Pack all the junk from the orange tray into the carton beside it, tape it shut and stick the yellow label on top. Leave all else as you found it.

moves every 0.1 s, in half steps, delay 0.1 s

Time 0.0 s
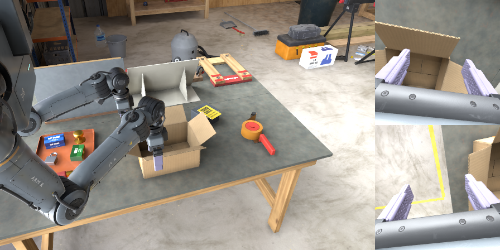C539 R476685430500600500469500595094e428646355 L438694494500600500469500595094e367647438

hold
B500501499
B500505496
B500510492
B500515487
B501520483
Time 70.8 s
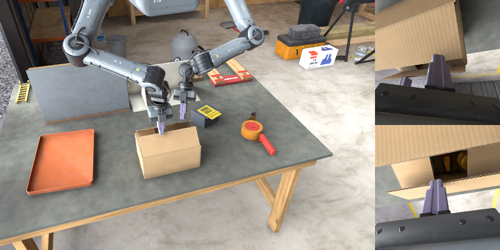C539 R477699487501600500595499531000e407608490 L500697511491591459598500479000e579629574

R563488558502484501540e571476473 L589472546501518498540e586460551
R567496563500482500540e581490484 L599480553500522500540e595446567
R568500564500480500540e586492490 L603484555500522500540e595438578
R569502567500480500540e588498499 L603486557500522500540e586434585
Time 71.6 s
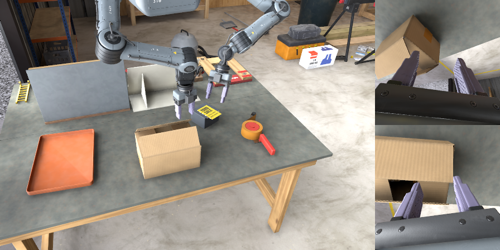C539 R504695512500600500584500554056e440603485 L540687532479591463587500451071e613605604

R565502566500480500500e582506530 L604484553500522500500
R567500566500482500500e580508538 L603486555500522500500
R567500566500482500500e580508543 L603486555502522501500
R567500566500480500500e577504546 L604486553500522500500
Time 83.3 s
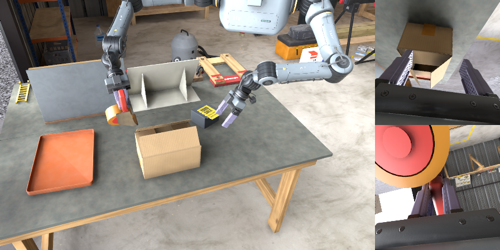C539 R438669486533551421594491533022e438597607 L539695503448584488523500403085e651634509

R451526462463508479500 L394490495500494504500
R483546463458510476500 L397490495500494504500
R507558469461510476500 L405492497498494503500e409490509
R516554475462508478500 L412492497498494503500
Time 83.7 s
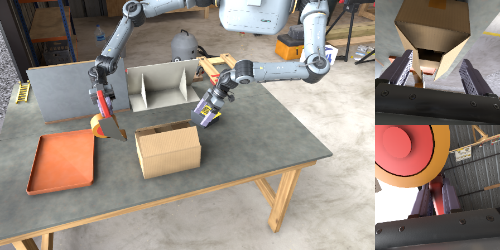C539 R425673478534523409594488532022e443614595 L516693503446583484528500404085e629634509

R512546484473508483500e582618448 L434492496
R509532496487506490500e545560476 L471496498
R501508498498502496500e514518497
R499498497e503502499 L498498499
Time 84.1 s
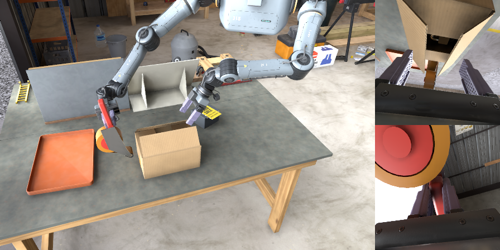C539 R427682476531501405594483530022e457636585 L502692502446582482531500405085e616632512

Re501502498
R502498497498500499500
hold
hold
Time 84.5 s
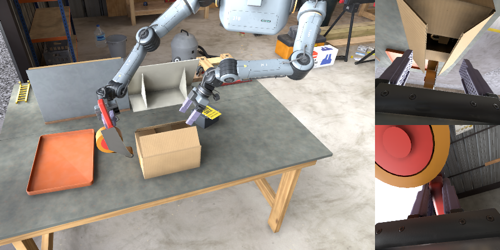C539 R427682475531501405594483530022e457636585 L502692502446582482531500405085e616632512

L498530499
R500498500 L498558496502500501500
L498562499
L498550499499500502467
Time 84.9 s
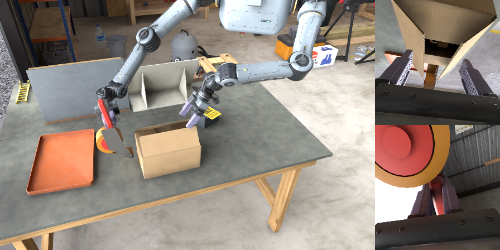C539 R427682475531500405594483530022e457636585 L502698502446582483531500405085e616634513

L500544500
R500498500 L501544498
R508506503 L503542499
R515514507 L502540501e493506507
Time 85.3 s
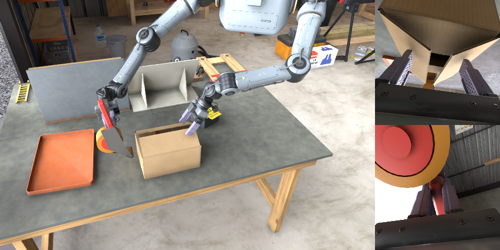C539 R427682475531500405594483530022e457636585 L502708502445581482531500405084e616638516

R518518509498502499500 L502534501
R519518507 L503528499
R517510506 L503520499
R518500504
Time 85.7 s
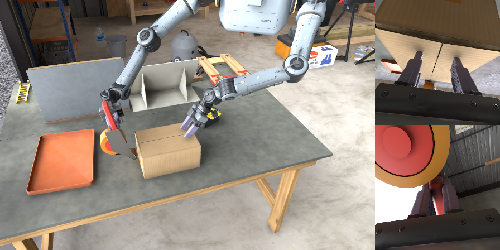C539 R431686477530500405594482529022e458638587 L502714502444581482530500405052e615639517

R517498506
R516496508
R514480504
R508462503
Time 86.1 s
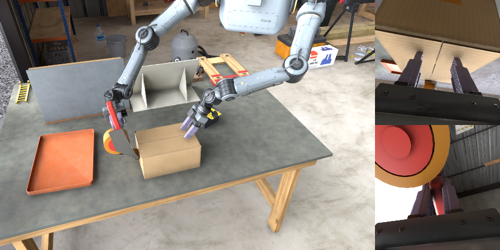C539 R434686478529500404594485529022e455636591 L502714502444581482530500405052e615639517

R506452501
R506452501
R507452500501498494500
R509454501
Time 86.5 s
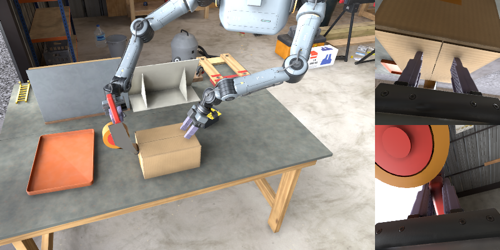C539 R434677478529500404595485529022e449628596 L502714502445581482530500405052e615639517

R520472506
R530494509
R522504507
R514508504
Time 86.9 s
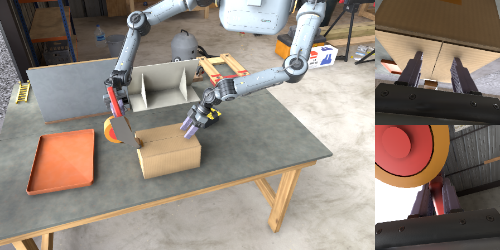C539 R437670479529499404594484529022e445622600 L502714502445581482530500405052e615639517

hold
hold
R524506510499500506500 L505492496502502501460
R550504517499500509500 L511478490500506504460
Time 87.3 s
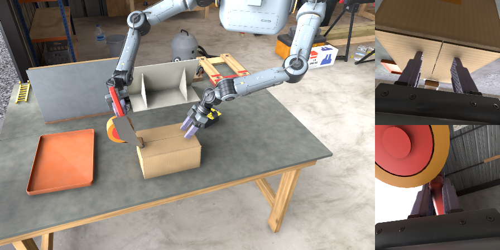C539 R439670479530499405594482530022e445622600 L502714502444581482530500405052e615639517

R566502522498500511500 L520478475499518516460
R570502525497498512500 L533490459497530527460
R572502524497498512500 L540496452497536531469
R572502524498500511500 L540496454496538533500
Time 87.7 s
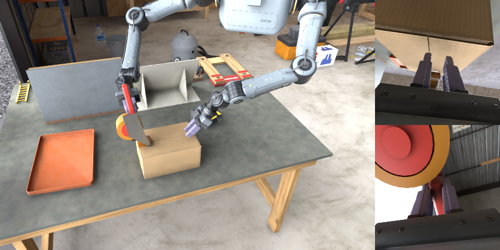C539 R451669483530499405595488530022e443619605 L506711497434575490518502402017e624638513

R571502526498500511500 L535500458495532530500
R571502526497498512500 L530508467497526524500
R571502526497498512500e498494503 L517520485499516513500
R574502525497500512500 L505528496
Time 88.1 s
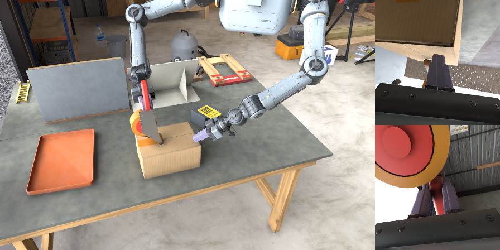C539 R467669488530500405595496530022e442616609 L513711488419559506493500400000e632638511

R577502527496500514500 L499522502
R582504528496498514500
R584504529496498514500 L507516504
R587504531496500514500
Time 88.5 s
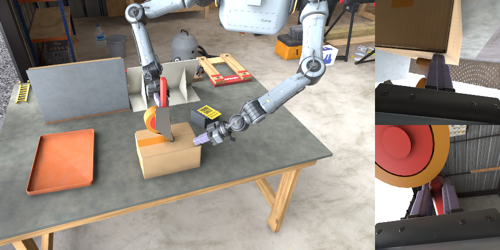C539 R483668493530500405595505530022e442616610 L513713486417556508490499400000e631639512

R587506531496500514500
R588506529497498517500
R593510532495498523500e512530484
R599514534491500530500e518540478
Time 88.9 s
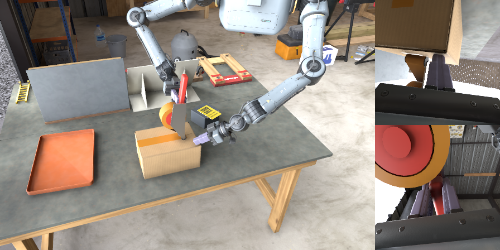C539 R501668499530500405594517529022e444621610 L513713486417556508490499400000e631639513

R604516534490500531500e525550475
R603518536493498531500e529554480
R589522532494498529500e529550483
R573522527494498529500
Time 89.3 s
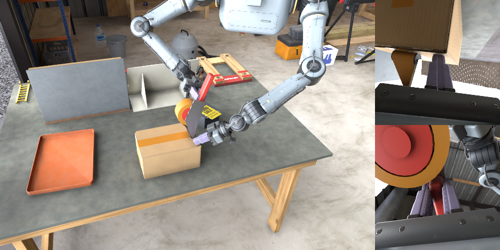C539 R522669505529499404587542526022e448630605 L513713486417555508490499400000e631639512

R566524522493498531500
R566526522492500532500
R576544526485500543500
R578558525483500550500
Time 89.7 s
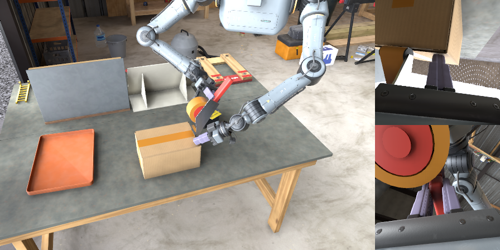C539 R537674510530501405574563523022e455640602 L513713486417555508490499400000e631639512

R548548514488500538500
R508528503494498517500
R485516498
R482522496
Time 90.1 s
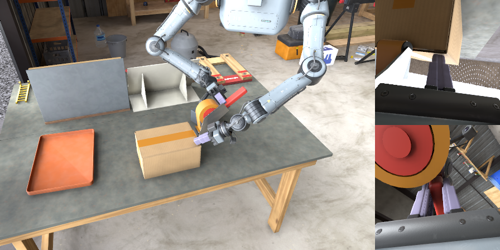C539 R548683513531500405556581518022e464650600 L514713486417556508490499400000e631639512

R484528495e507506493
R486534496
R489538495
R484534495497504508500
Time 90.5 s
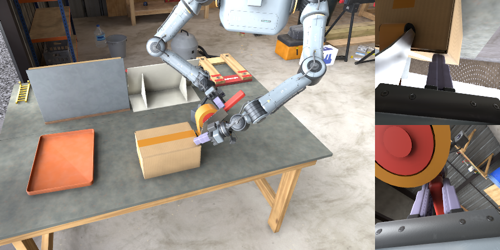C539 R547690513532500405558579519022e466651600 L514713487417555508490499400000e631639512

R469506490503504492500
R451478484507502478500
R444464484509502470500
R447464483508502472500
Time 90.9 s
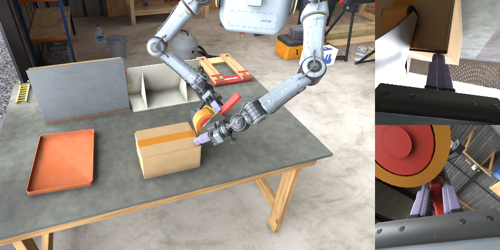C539 R542692512531500405567571522022e465650601 L514713486417555508490499400000e631639512

R467476489504502486500
R483490494
hold
hold
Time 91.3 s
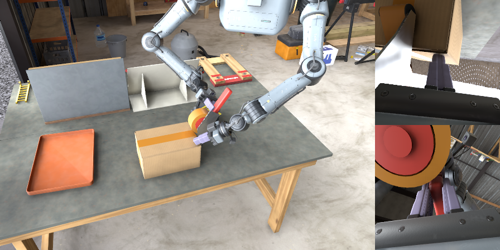C539 R536688510531500405578557525022e460646603 L513713487417555508490499400000e631639512

R511492505 L528488501
R531490510e514512490 L557464500496498495530e575478478
R531494507 L584454501488498497500e606472481
R514494500501500498500 L608468508483500497500e624476495
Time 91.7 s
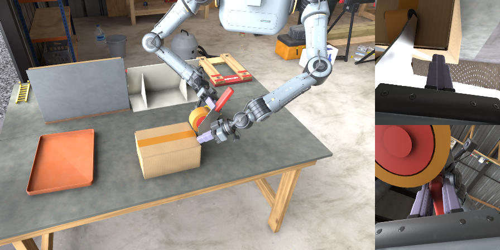C539 R539687512530501405576560524022e461647602 L519710487418557507491498400000e639637510

R522496507514496492500 L618474515483500497500e628478507
R543494510527490486500 L617474517483500497500e623472515
R553494510538486481500 L618474515482500498500e617468524
R554494508544486478500 L618476515482500498500e614464533
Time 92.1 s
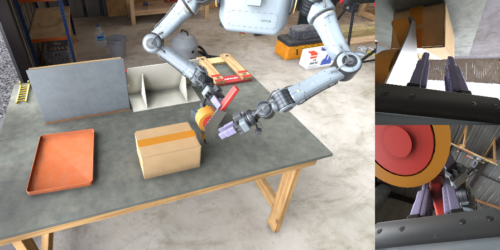C539 R546686513533509406579552533022e461646601 L544703489420560498491486401030e666631511

R557494510547486478500 L615478520482500498500
R563494513547484478500 L613480523480500497500
R564502514547482478500 L613484531480500497500
R563512513549486479500 L610488536479500496500
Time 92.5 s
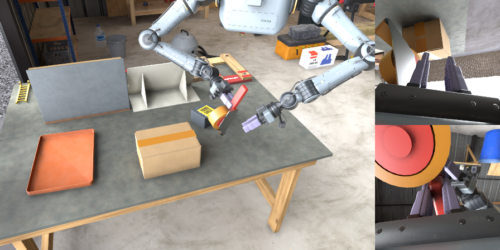C539 R559685515547534419581521555022e457641596 L570698493421560489491472404030e691623520

R558528513549496490500 L607492543474500496500
R554540515548504506500e533508431 L606494550470500495500
R554558515548512518500e555522419 L603498557469500497500
R553570514545516526500 L599502560469500497500
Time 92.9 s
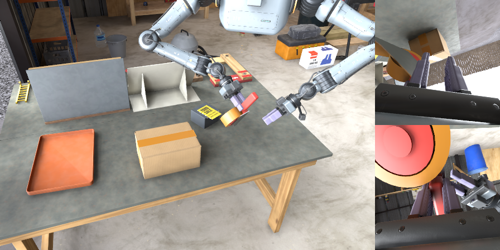C539 R572691518553557438579492560022e460640584 L594696503423560478490454412030e710614536

R553574514541516528500 L593502558472500496500
R553574514540516527500 L587502557474498496500
R553574514541516525500e646574473 L583504559473498497500
R555576518542518526500e667568486 L585504565472500496500
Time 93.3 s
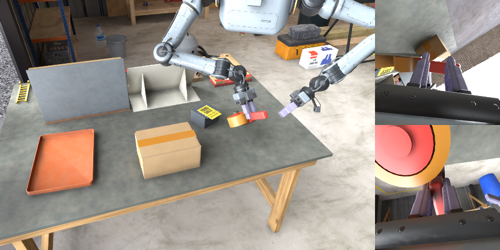C539 R583707521533583455588491547022e481651571 L615696515425556465489436424030e720604551

R556576521542518526500e677550493 L581504570472500496500
R559576523543516525500e673526490 L568506573472500496500
R553574524543516525500e658500481 L554508576472500496500
R545568523536514522500 L539508581467498496500
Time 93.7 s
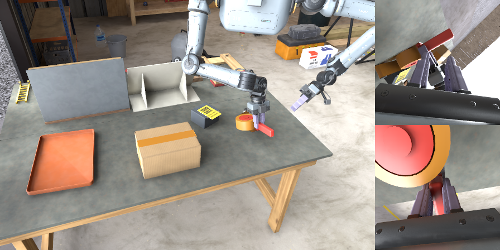C539 R595724525512597480594495533022e516661567 L632697531426549453487422439030e723599558

R534564517525510516500 L528510591465498495500
R515564510514504508500 L511512603463498496500e476602508
R501558503 L499512603464498497500e467618519
R496538500 L493510587472498496500e467600534
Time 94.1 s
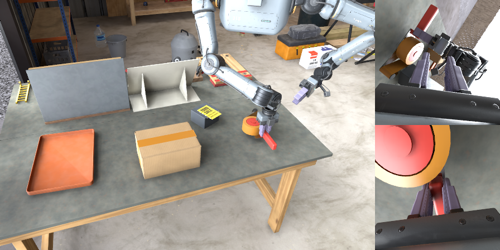C539 R603739528500600499597501525022e536658564 L639699551428538442484410460030e720613559

R498518499 L493508568476498497500e481566554
R502508497 L496506559478500498500e491540575
R501508498 L497506550485500498500e498522572
L499504528494500499500e501508540
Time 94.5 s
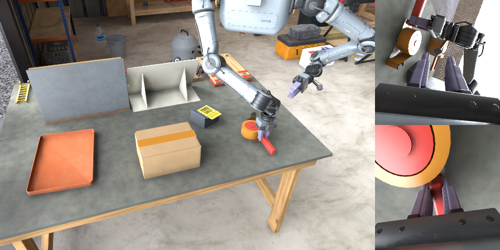C539 R602744528499600501597500526022e537657563 L638700567429527435482404479030e716629571

hold
L501500498500500500500
hold
R500498500499500502500
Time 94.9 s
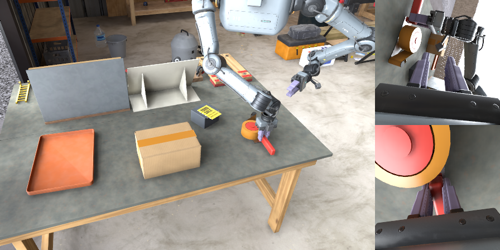C539 R602745528499600502597500526022e537658563 L638701571430526434482403482030e716630576

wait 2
R500498500
hold
R500500500501500498528
hold
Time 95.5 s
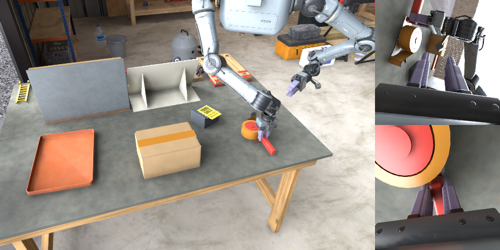C539 R602745528499600501597501526022e537658563 L638701571430526434482403482030e716630576

hold
R500500500
hold
hold
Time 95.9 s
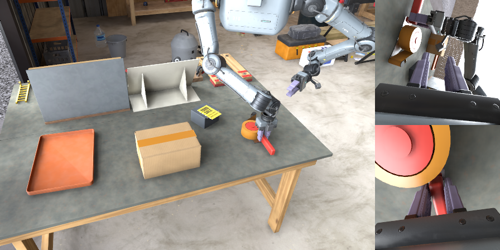C539 R602745528500600502597500526034e537658563 L638701571430526434482403482030e716630576

hold
hold
R501500498497500501500e495496492
R501500498496500500500e495486478
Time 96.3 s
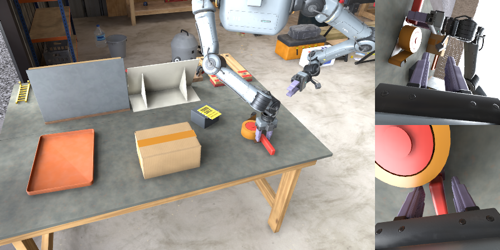C539 R602745528500600502597500526050e537658563 L638701571430526434482403482030e716630576

Re497476467
Re502470463
Re503468464
Re505468465
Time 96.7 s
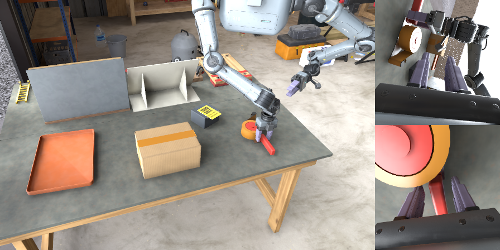C539 R603745528500600500597500526050e536653557 L638701571430526434482403482030e716630576

Re507468467
Re510466469
Re511464471
Re513464472
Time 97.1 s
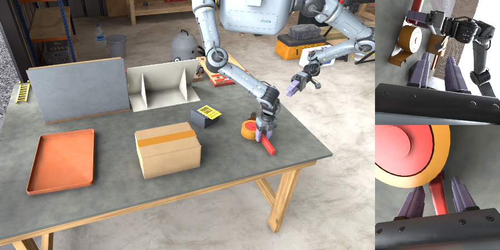C539 R603745528500600500597500526050e538646550 L638701571430526434482403482030e716630576

R500486500e504468474
R498462499e490474478
R497434501e478474475 L475498506
R498408499e474466470 L431498516e490520531
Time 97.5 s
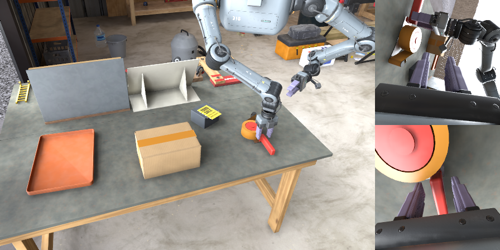C539 R602739528500600500597500526050e538639544 L638701571430526434481403482030e716630576

R492396497e475454465 L400496525e485526554
R483396497e472440461 L395494529e480528563
R463410491500496500500e459426456 L396494527e472536556
R437428484500488500500e443410455 L395494524
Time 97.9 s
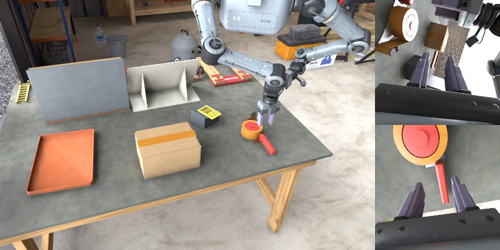C539 R600717528500600500597500526050e532629537 L617700576430526433482403482030e713635585

R412446478502480501500e426410463 L393494525
R397458476502478501500e414414475 L394494526
R390466476502478501500e405432490 L397496525498500499500
R387466474502478501500e398450505 L397500521
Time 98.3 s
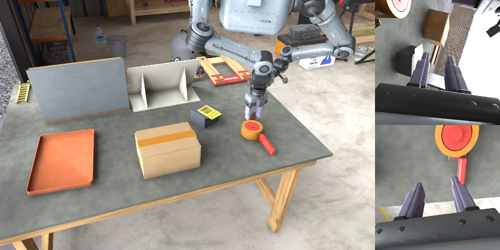C539 R580706523500600500592500540050e516610529 L594699582430526433482403482030e702646595

R387468474500478500500e396458515 L402508510
R389468473500480500500e402456521 L412518494
R392466473500480500500 L419530478
R390466472500478500500 L427542462
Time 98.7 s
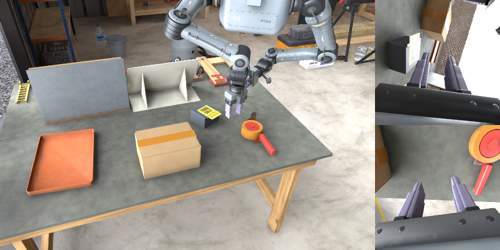C539 R556698517500600500584500554050e494600532 L573701583430525433481403483030e687657601

R388466472502478501500 L432552450
R389466473502478501500 L434558443
R416474480500484500500e444466536 L451546453
R460488492 L479522477
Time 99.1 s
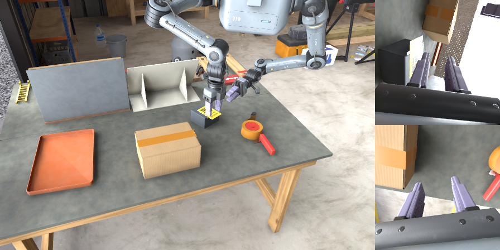C539 R531691512500600500574500567050e475591541 L558713572430525433482403483030e674665600

R496498500
hold
hold
R462504486500474500460 L493524496
